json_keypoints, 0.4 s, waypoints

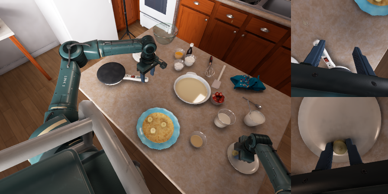R 561 -322 19, 4 -10 -99, -93 -38 0, 30. L 521 273 205, -1 0 -100, -100 6 1, 60. Base. Camera 135 -59 811, 39 35 -85, 67 -75 0
{"right": {"points": [555.9, -309.5, 138.5, 584.2, -312.6, 19.3, 538.2, -331.3, 19.2]}, "left": {"points": [521.9, 272.2, 325.4, 481.1, 275.0, 205.6, 561.3, 270.1, 205.2]}, "base": [0.0, 0.0, 0.000]}

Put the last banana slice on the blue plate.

{"right": {"points": [550.3, -300.7, 200.3, 578.6, -302.7, 81.1, 533.9, -323.2, 81.0]}, "left": {"points": [522.1, 272.0, 325.4, 481.1, 274.9, 205.7, 561.4, 270.2, 205.1]}, "base": [0.0, 0.1, 0.000]}
